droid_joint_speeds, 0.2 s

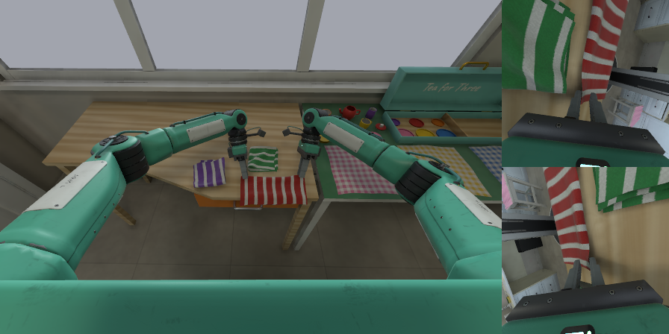R joints 59 28 -69 65 92 -106 -51, 587 -196 768, -57 17 -81, 82 1 -57, 18. L joints 68 11 -87 58 105 -94 -42, 582 21 767, -56 -17 -81, -82 -1 57, 17. Torso joints 612. Base. Head 0 52. Camera 132 -1 1395, 61 0 -79, 0 -100 0

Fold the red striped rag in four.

[0.03, -0.02, -0.01, -0.04, -0.01, -0.03, 0.01, 0.80, 0.02, -0.01, 0.01, -0.04, 0.01, -0.03, -0.02, 0.82, 0.000, 0.000, 0.000, 0.00, 0.00, 0.00]
